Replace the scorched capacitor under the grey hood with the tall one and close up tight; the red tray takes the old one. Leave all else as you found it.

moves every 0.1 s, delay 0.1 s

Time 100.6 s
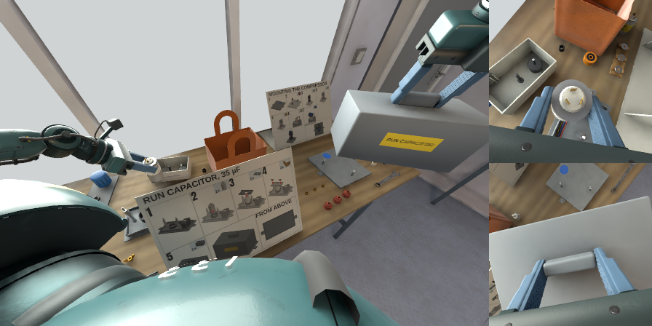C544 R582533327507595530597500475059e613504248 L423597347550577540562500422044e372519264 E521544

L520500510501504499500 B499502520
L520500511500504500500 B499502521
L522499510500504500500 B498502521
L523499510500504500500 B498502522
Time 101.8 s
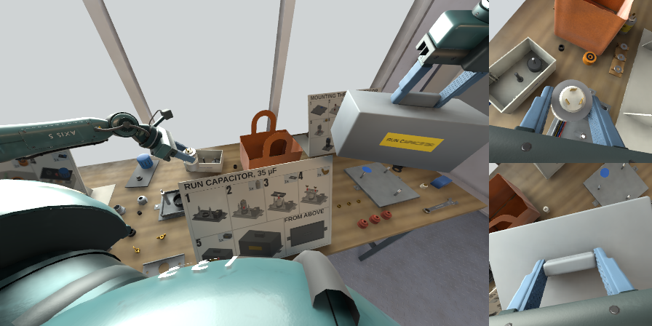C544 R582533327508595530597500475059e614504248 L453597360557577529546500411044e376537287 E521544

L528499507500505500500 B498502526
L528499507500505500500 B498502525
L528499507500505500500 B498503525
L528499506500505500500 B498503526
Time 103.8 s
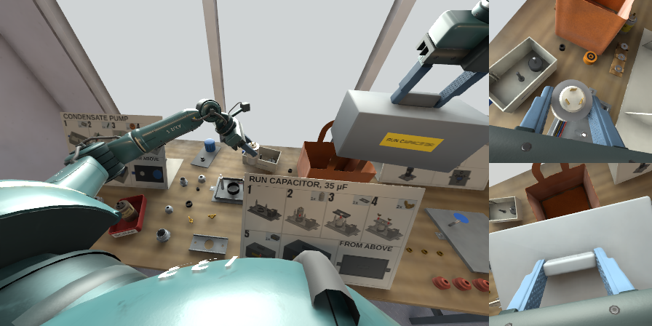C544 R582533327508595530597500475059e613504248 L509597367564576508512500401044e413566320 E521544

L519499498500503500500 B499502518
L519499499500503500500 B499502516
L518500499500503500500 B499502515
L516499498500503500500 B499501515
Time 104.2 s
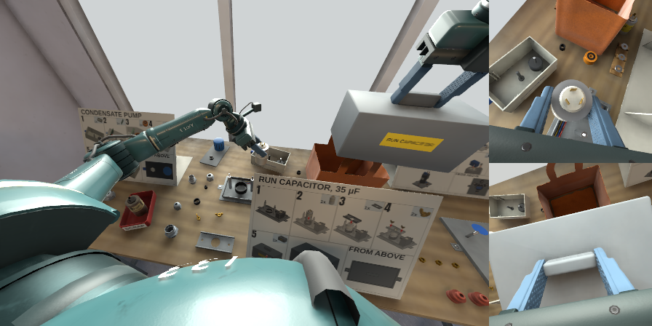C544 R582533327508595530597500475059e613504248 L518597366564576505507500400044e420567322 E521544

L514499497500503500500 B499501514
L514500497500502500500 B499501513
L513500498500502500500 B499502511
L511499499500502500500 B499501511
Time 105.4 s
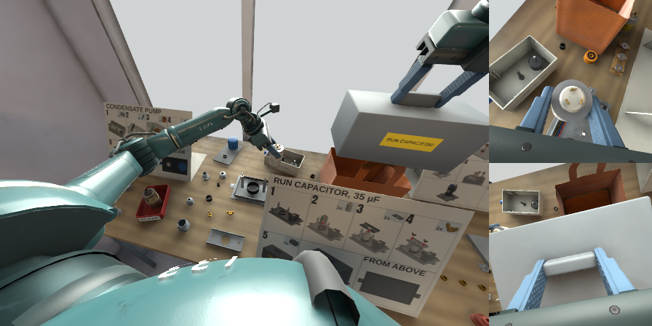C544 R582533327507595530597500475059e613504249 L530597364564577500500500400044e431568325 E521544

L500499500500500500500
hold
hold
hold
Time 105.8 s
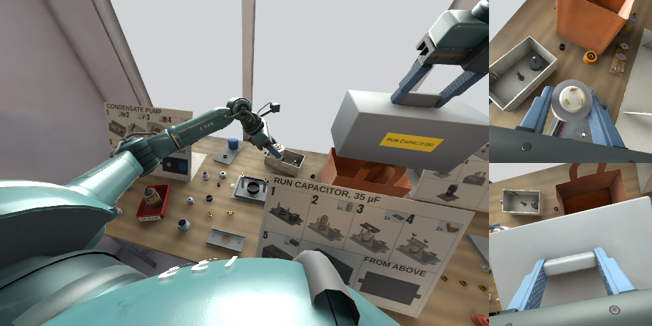C544 R582533327507595530597500475059e613504249 L530597364564577499499500400044e432568326 E521544

L493499497
L484500492
L470500486
L460501482500499500500
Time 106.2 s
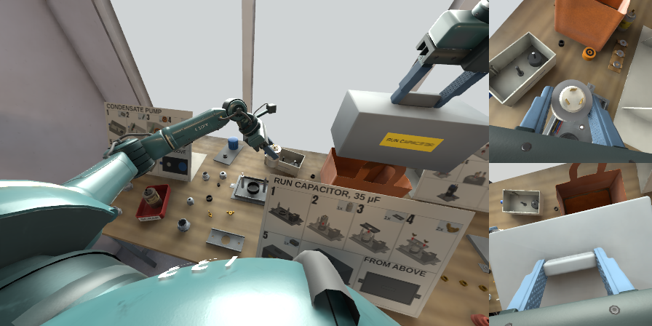C544 R582533327507595530597500475059e613504249 L526597362564577500500500400044e428568325 E521544

L460505483
L467513485
L480525490
L491534496
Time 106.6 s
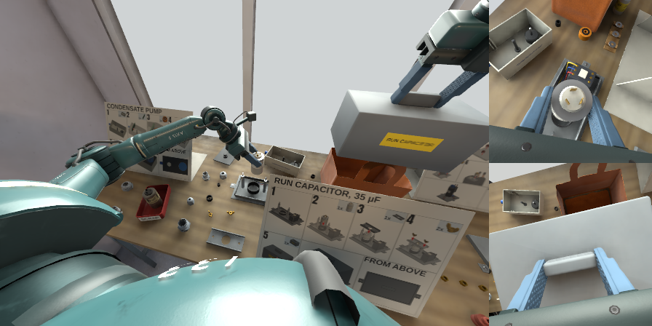C544 R582533327507595530597500475059e613504249 L511601355564577500501500400044e412568318 E521544

L497537499
L499536500
L500528500
L500519500
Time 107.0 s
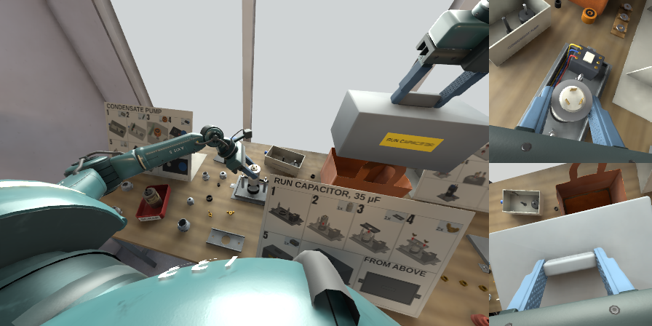C544 R582533327507595530597500475059e613504249 L509616355564577500500499400044e410573315 E521544

L500508500
hold
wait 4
L500498500
hold
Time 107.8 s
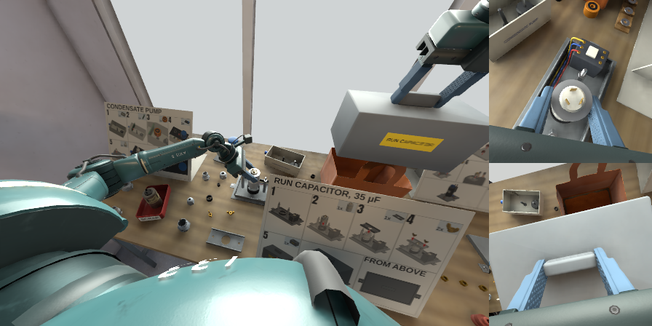C544 R582533327507595530597500475059e613504249 L509620355564577500500500400044e411575314 E521544

L500499500
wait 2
L500501500
L500503500
L500506499
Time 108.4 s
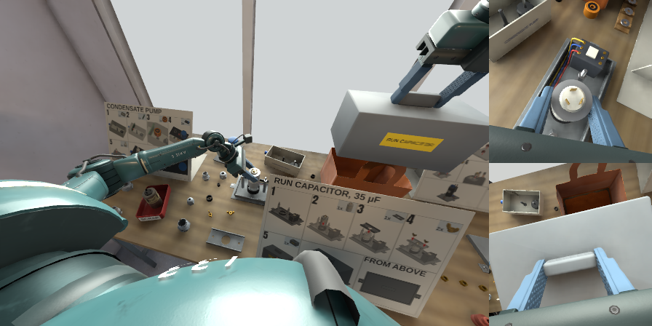C544 R582533327507595530597500475059e613504249 L509619355564577500500500400044e411575314 E521544

L500509499
L500511499
L500512500
L500511500
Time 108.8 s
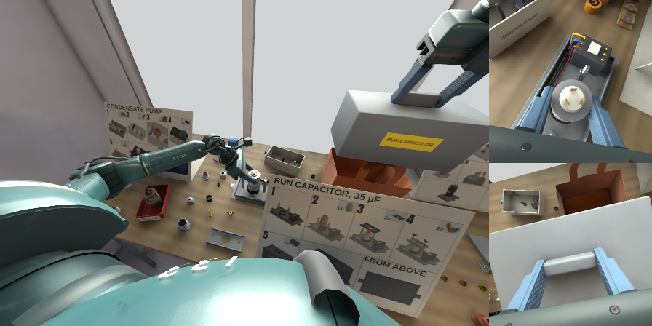C544 R582533327507595530597500475059e613504249 L509623355564577500500500400044e412576313 E521544

L499510500
L500508500
L500505500
hold
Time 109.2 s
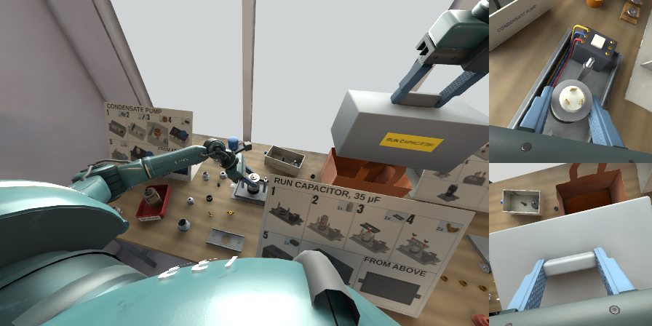C544 R582533327507595530597500475059e613504249 L509627355564576500500500400044e412578313 E521544

hold
hold
L499503500500500500520
hold
L500501500
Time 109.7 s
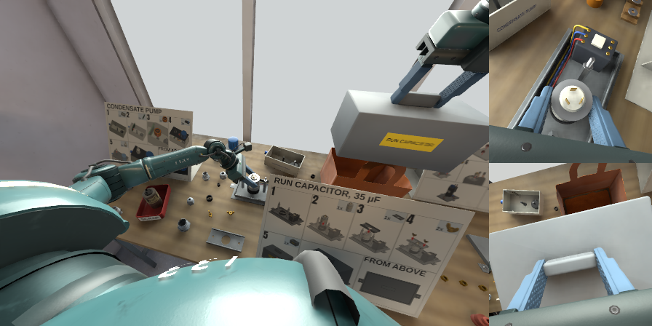C544 R582533327507595530597500475059e613504249 L509628355564577500500500400050e412578313 E521544

hold
hold
hold
L500497500
L500491500
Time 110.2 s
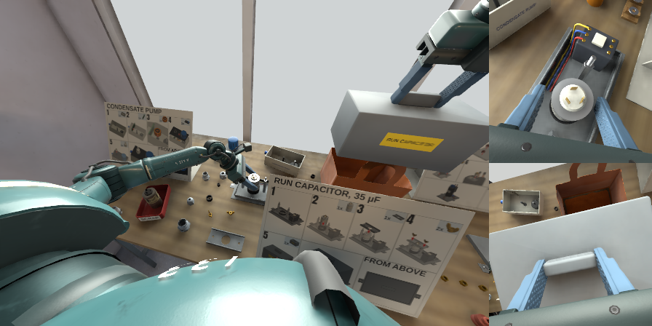C544 R582533327507595530597500475059e613504249 L509628355565576500500500400064e412578313 E521544

L499481499
L499470498
L497467492500501501506
L492472482500502503500
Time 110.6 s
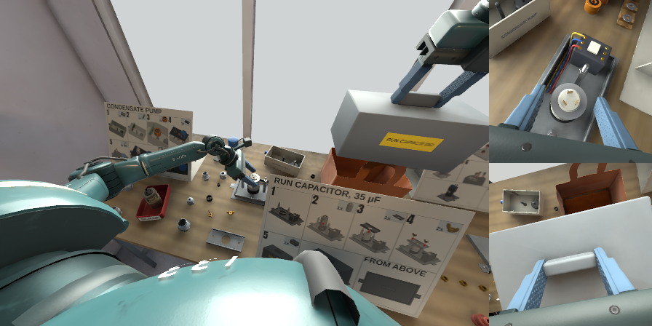C544 R582533327507595530597500475059e613504249 L509621354564576500500500400064e411575313 E521544

L485482470500504504500
L479492458501505505500
L476499450501506506500
L475501448500506507500
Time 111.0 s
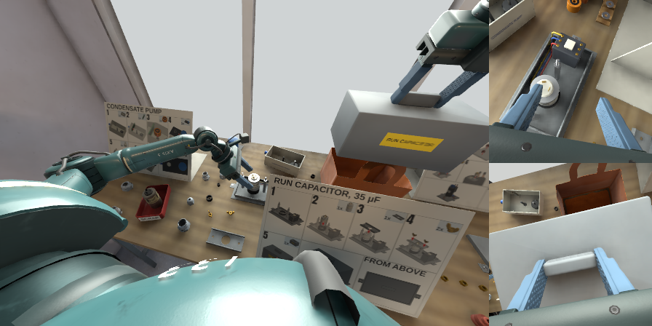C544 R582533327507595530597500475059e613504249 L503612343560580498496501400070e403570311 E521544

L475502448500506507500
L475503448500507506500
L477509452500507506500
L480518458500507507500
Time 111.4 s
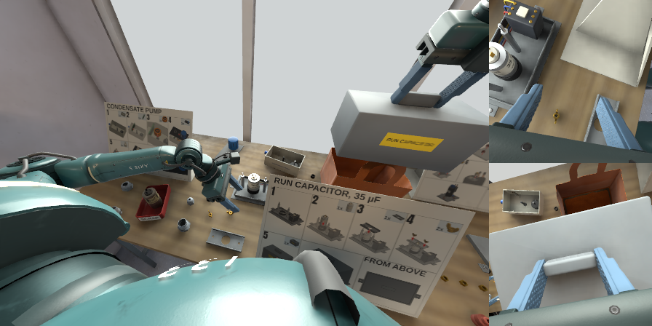C544 R582533327507595530597500475059e613504249 L492613321552585494487501401070e392564304 E521544

L483529466500506507500
L487540475501506506500
L491539483501505505500
L494530488500504504500
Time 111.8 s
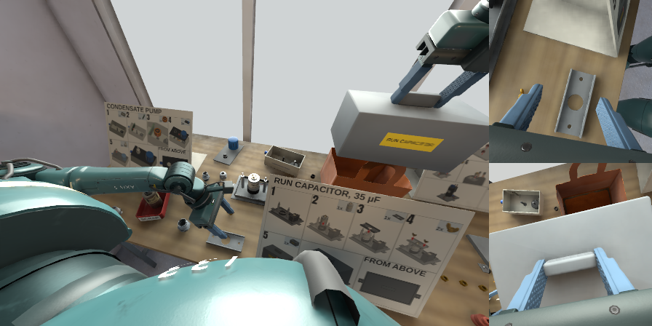C544 R582533327507595530597500475059e613504249 L485624306543590491478501402070e388564299 E521544

L496517493
L498508498
hold
L500500500
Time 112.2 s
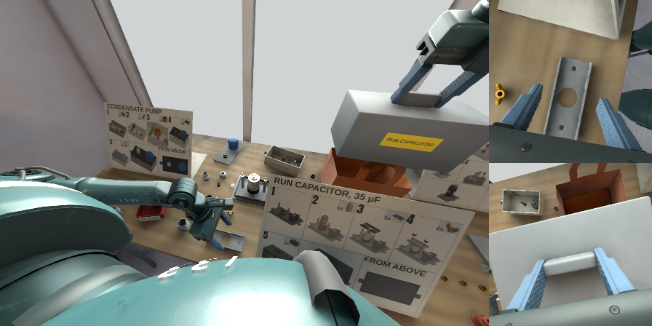C544 R582533327507595530597500475059e613504249 L483633303540591489474500403070e389567298 E521544

hold
L500503500500500500492
L500511500
L500516499
L500517500e504505501
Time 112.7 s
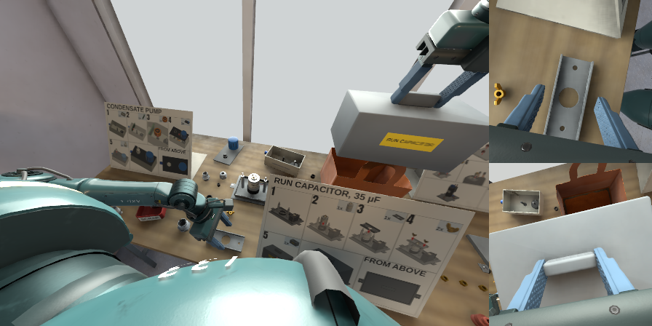C544 R582533327507595530597500475059e613504249 L483635303540591489474500403062e389568298 E521544

L500513500
L500507500
hold
hold
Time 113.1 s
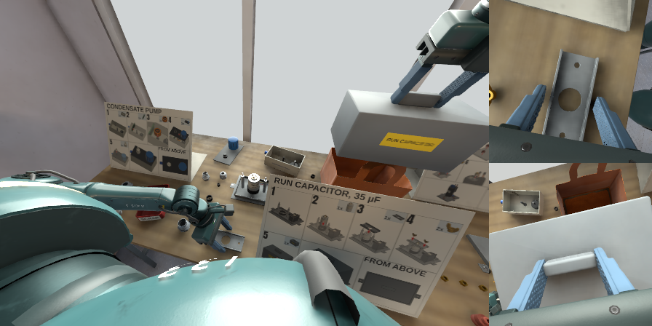C544 R582533327507595530597500475059e613504249 L483640303540591489474500403062e390570298 E521544

L500500500500500501460
L500500500500500501460
L500500500500500500460
L500500500500500500460
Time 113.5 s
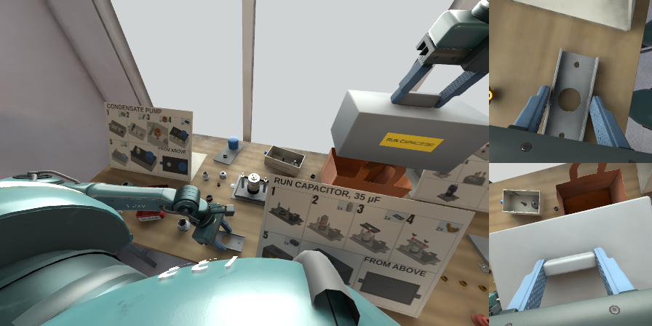C544 R582533327507595530597500475059e613504249 L483640303539591489474500403050e390570298 E521544

L500498500500500500490
L500489500500500500490
L500478500500500500490
L500465500
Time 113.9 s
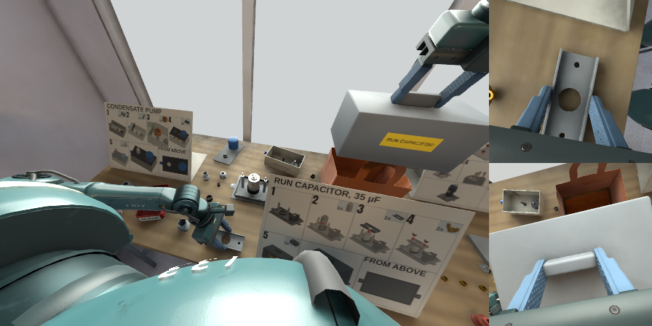C544 R582533327507595530597500475059e613504249 L483639303539591489474500403049e390569298 E521544

L500457500
L500460500
L500471500
L500485500
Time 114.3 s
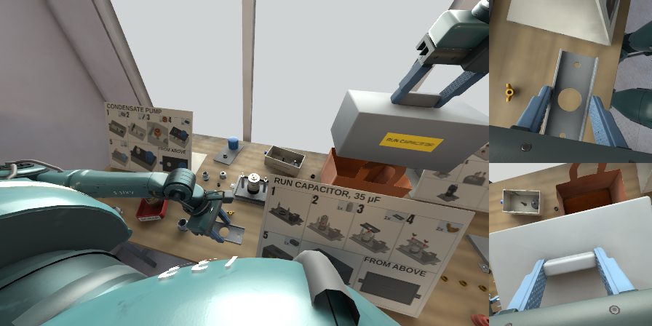C544 R582533327507595530597500475059e613504249 L483623303539592490475500403049e388563300 E521544

hold
hold
L500500500
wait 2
L503493507
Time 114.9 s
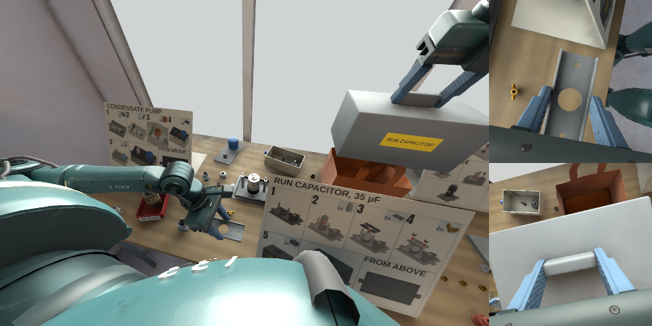C544 R582533327507595530597500475059e613504249 L483619303539591489474500403049e388562300 E521544

L507486515
L514483528
L519483539
L523488546501500499500
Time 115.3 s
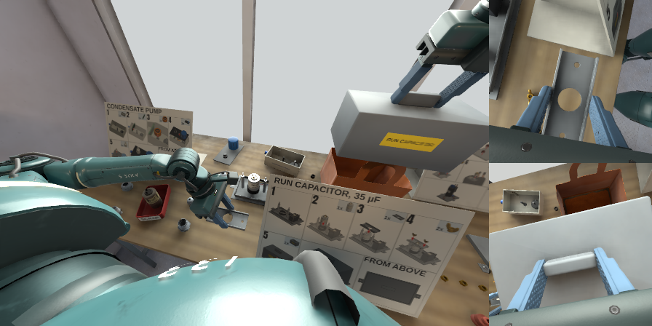C544 R582533327508595530597500475059e613504249 L488614312539592489474499403049e391563303 E521544

L524495549
L524499551e532508523
L524500551500500500500
L525500551
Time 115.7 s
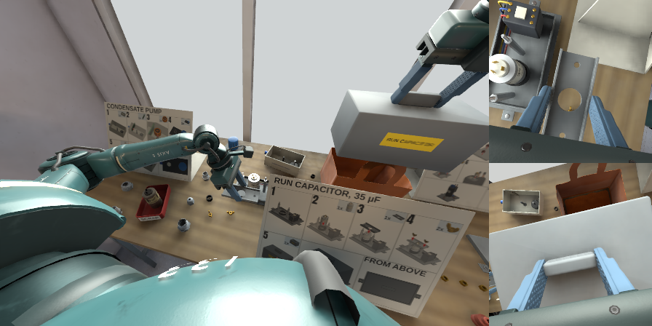C544 R582533327508595530597500475059e613504249 L498611332539591489474500403049e403567313 E521544

L524500549
L520503541
L515507531
L508508518
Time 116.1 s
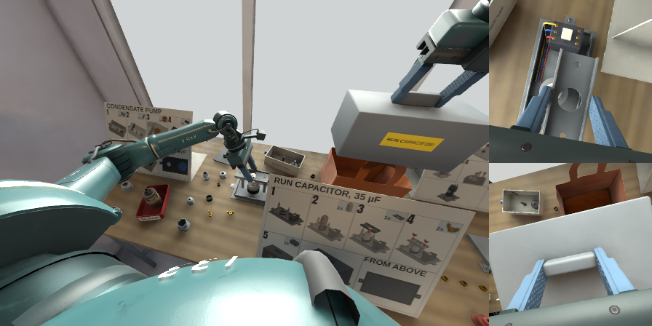C544 R582533327508595530597500475059e613504249 L507612351539591489474499404049e418569321 E521544

L503507509
hold
L500502500
hold
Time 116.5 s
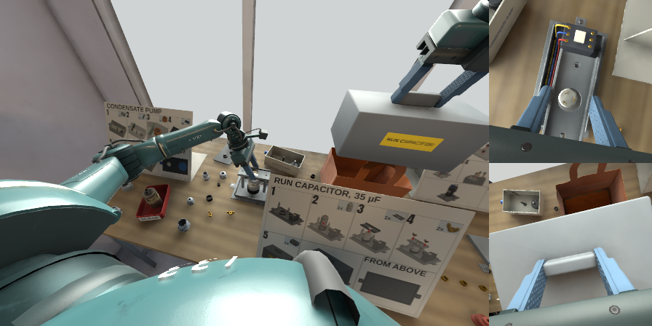C544 R582533327507595530597500475059e613504249 L509615355539591490474500403049e423570322 E521544

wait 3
L499500500
L499501500
L500502500
L500504500
L500506500
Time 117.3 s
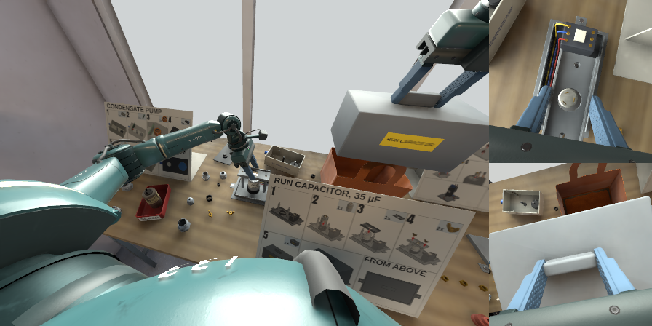C544 R582533327507595530597500475059e613504249 L509616355539591489474500403049e423570322 E521544

L500508500
L500509500
L500509500
L500507500
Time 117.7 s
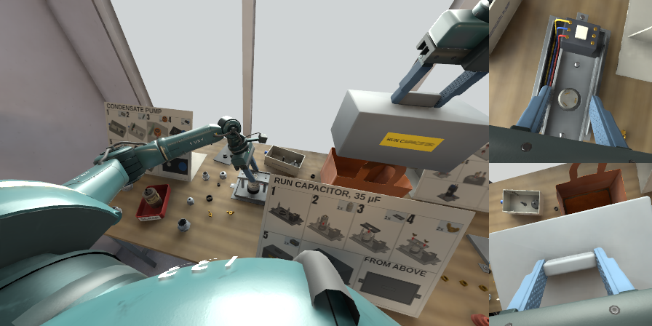C544 R582533327507595530597500475059e613504249 L509619355539591489474500403049e423571321 E521544

L500504500
hold
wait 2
L500502500500500500515
hold
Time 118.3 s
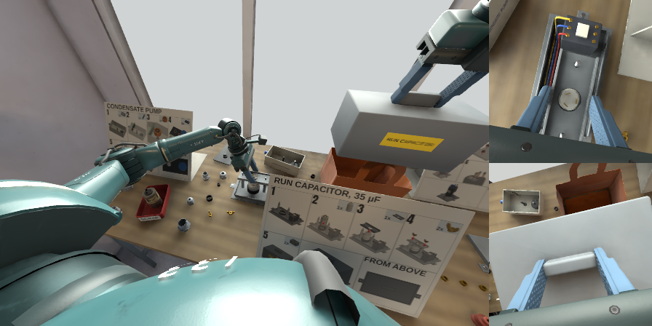C544 R582533327507595530597500475059e613504249 L509620355539591489474500403049e423572321 E521544

hold
hold
L500496499
L499491499
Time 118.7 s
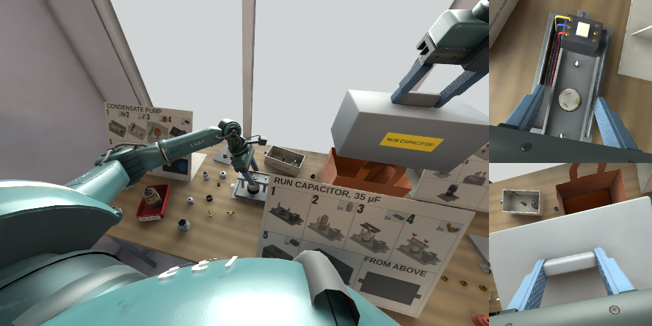C544 R582533327507595530597500475059e613504249 L509621355539591489474500403064e423572321 E521544

L498485498500498500478
L495482494499493501500
L491485489497484503500
L486492483495473506500
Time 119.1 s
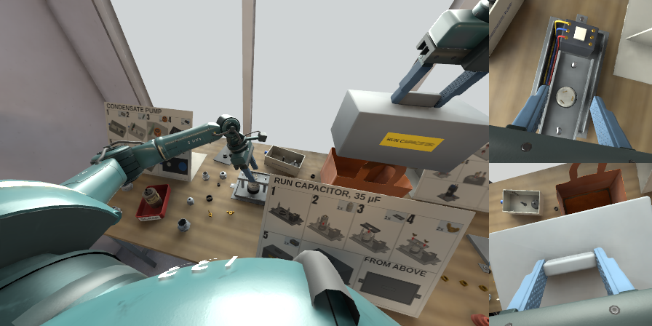C544 R582533327507595530597500475059e613504249 L508616353539592491478499402050e421570321 E521544

L482497479494467508500
L481500477494466507500
L481501477494468506500
L481501477494469507500
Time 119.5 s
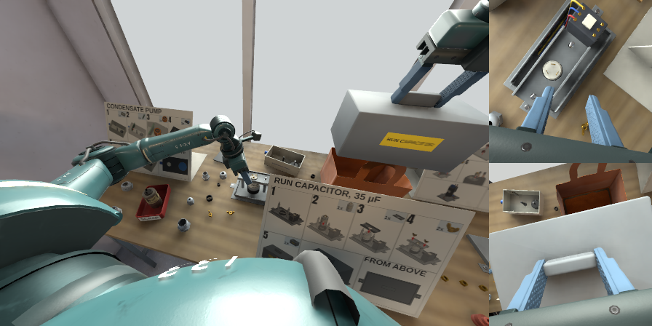C544 R582533327507595530597500475059e613504249 L501613345532595500522492403042e413569318 E521544

L482502478494469507500
L482504478494468507500
L484510481495468507500
L487517485495468507500
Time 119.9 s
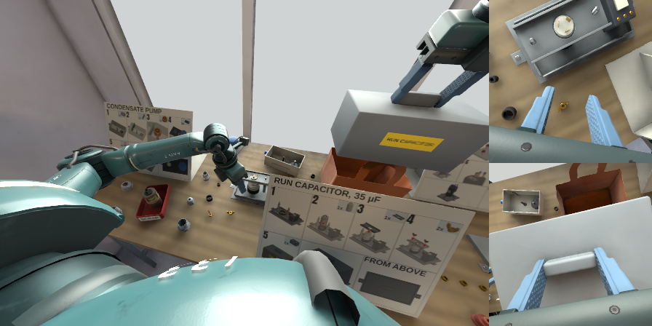C544 R582533327507595530597500475059e613504249 L493614336522597505563490423042e408569316 E521544

L490523488494469507500
L492526490494469506500
L492527491495469506500
L492527491495470507500
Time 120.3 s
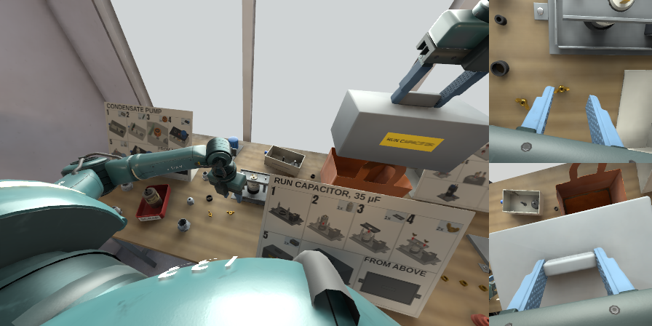C544 R582533327507595530597500475059e613504249 L488623331510599505591493460042e409574314 E521544

L494522492495475506500
L496516495497482504500
L498509497499490502500
hold
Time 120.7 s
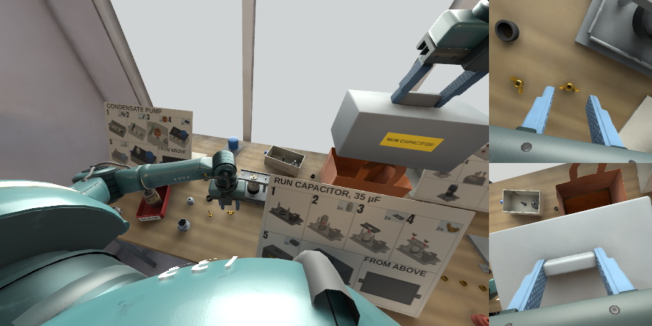C544 R582533327507595530597500475059e613504249 L486632328500600501600500496042e412579312 E521544

L499500500500499500500
hold
hold
L500506500500501500496
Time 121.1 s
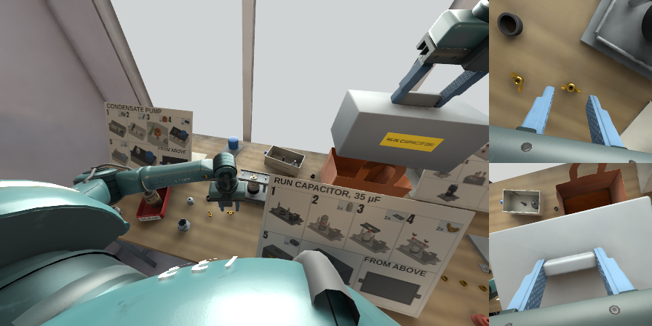C544 R582533327507595530597500475059e613504249 L485633327500600500600500500042e412579311 E521544

L500513500500502500500
L500516500
L500514500500501500500
L500509500
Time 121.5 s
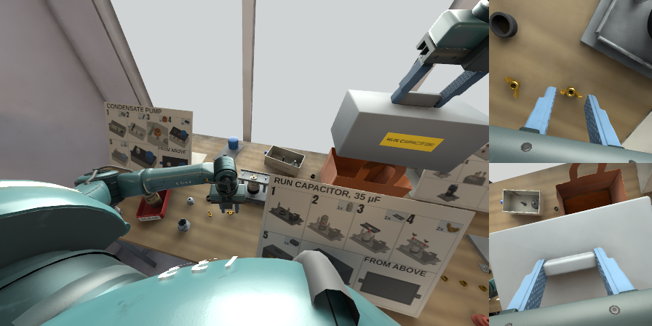C544 R582533327507595530597500475059e613504249 L485637327500600500600500498038e412580311 E521544

hold
hold
L500500500500500500462
hold
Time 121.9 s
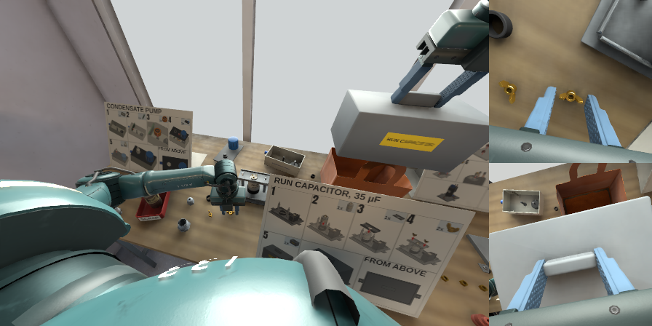C544 R582533327507595530597500475059e613504249 L485640327500600500600500497038e412581310 E521544

hold
hold
L500498500
L500489500
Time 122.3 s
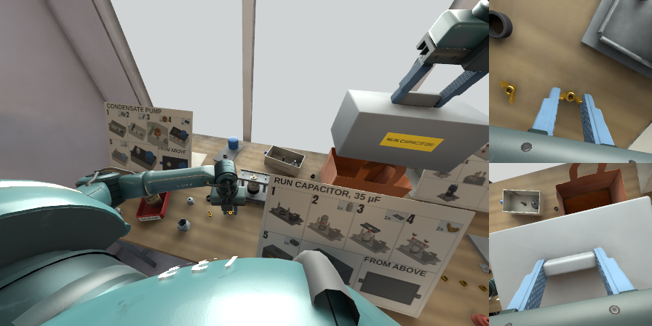C544 R582533327507595530597500475059e613504249 L485640327500600500600500497028e412581310 E521544

L500478500
L500465500
L500457500
L500460500
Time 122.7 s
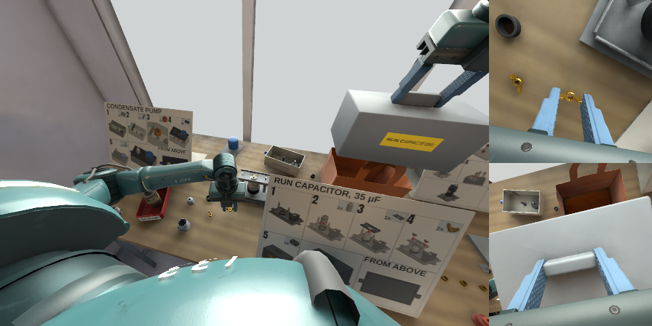C544 R582533327507595530597500475059e613504249 L485631327500600500600500498028e412579312 E521544

L500471500
L500485499
hold
L500500500
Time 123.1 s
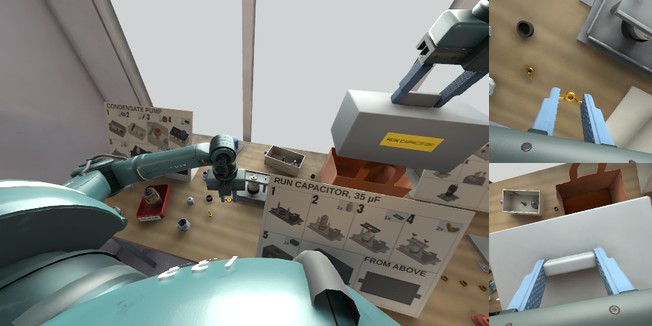C544 R582533327507595530597500475059e613504249 L485618327500600500600500498028e412575315 E521544

hold
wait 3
L500501500
hold
hold
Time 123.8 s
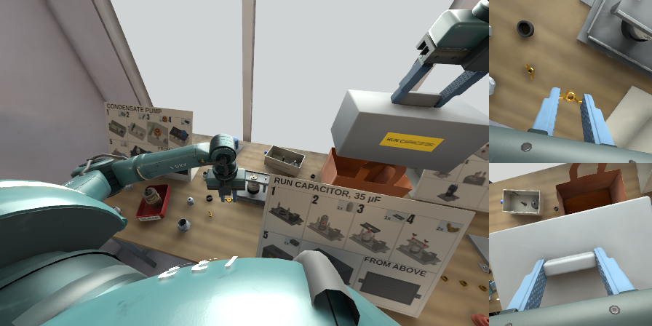C544 R582533327507595530597500475059e613504249 L485619327500600500600500498028e412575315 E521544

hold
L504491502
L510484506
L521482515e521489517
L532486524e532485522
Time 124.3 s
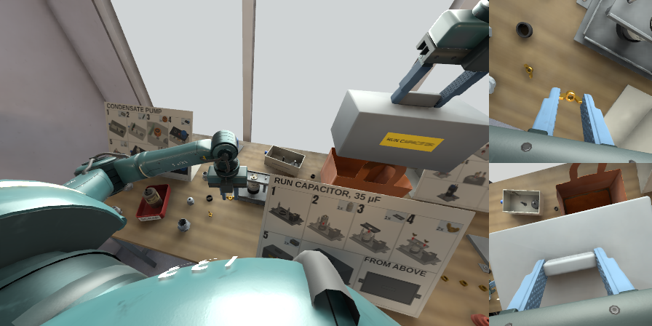C544 R582533327508595530597500475059e613504249 L487615329500600500600500497028e415574316 E521544

L540491530e541490520
L544497532500501499500e546495516
L546500533
L545500533
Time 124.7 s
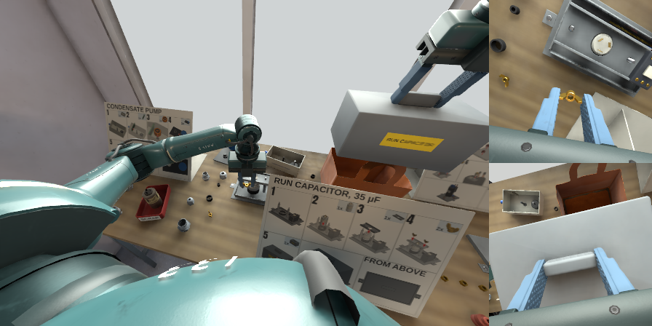C544 R582533327508595530597500475059e613504249 L503612340499600499600501497028e431570324 E521544

L536500526
L524500517
L512500509
hold
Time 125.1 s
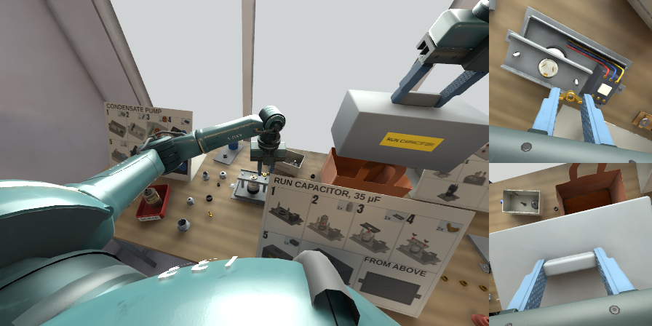C544 R582533327507595530597500475059e613504249 L518611351500600500600500497028e448567327 E521544

hold
L500500500
hold
L500504501
L499509501
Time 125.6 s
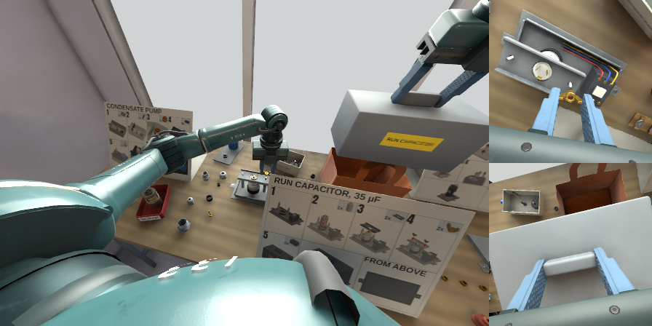C544 R582533327507595530597500475059e613504249 L519612352500600500600500497028e449567327 E521544

L499511501
L499509500
L500508500
L500507500
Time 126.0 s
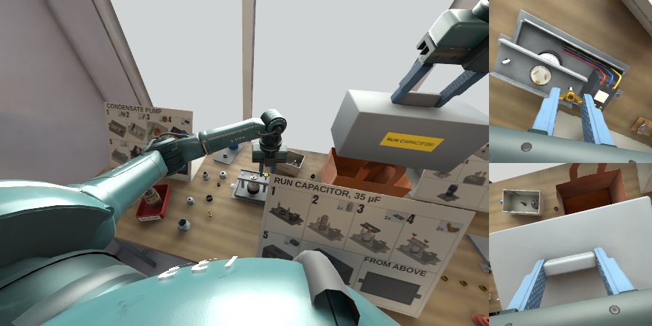C544 R582533327507595530597500475059e613504249 L519615352500600500600500497028e449568327 E521544

L500507500
L500507500500503500500
L500504500500522500500
L500502500500543500500
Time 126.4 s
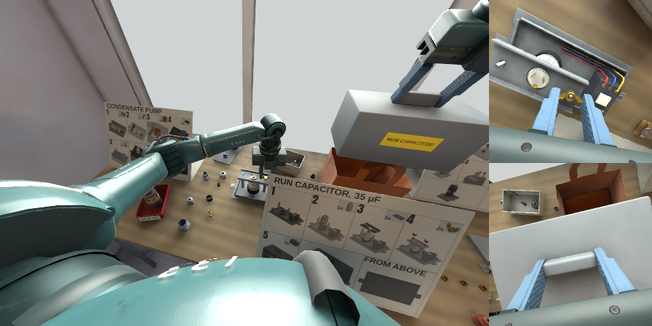C544 R582533327507595530597500475059e613504249 L519618352500600500600500495028e449570326 E521544

L500502500500554500500
L500502500501553500500
L500502500501535500500
hold
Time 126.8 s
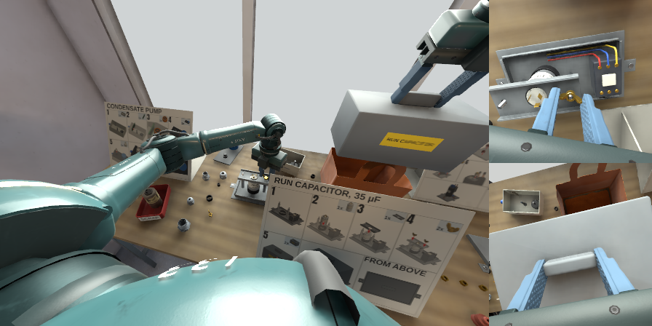C544 R582533327507595530597500475059e613504249 L519618352500600500574500433028e448566328 E521544

L500502500500503500500
hold
hold
L500501500500500500516
